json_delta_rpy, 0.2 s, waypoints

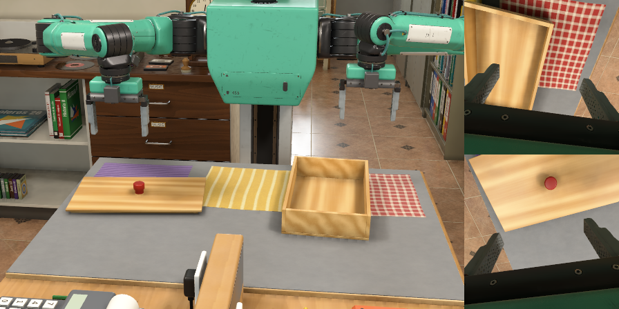R 629 -288 206, 0 0 -100, 0 100 0, 110. L 482 287 217, 0 0 -100, 0 100 0, 110. Base. Camera 2014 151 711, -92 -12 -37, -12 99 0

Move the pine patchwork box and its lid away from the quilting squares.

{"right": {"position": {"x": 0.3, "y": -0.2, "z": -0.2}}, "left": {"position": {"x": 0.4, "y": -0.3, "z": -0.1}}, "base": {"forward": -0.3, "left": -0.4, "turn_left": 0.0}}
